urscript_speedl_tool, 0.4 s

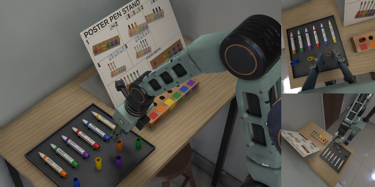R -58 974 775, -26 94 23, 66 0 75, 38. Camera 1067, 0 72 70, 100 0 0

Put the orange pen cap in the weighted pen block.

speedl(in_tool([-0.019, -0.002, 0.053, 0.00, 0.00, 0.00]), a=5)
rq_move(184)
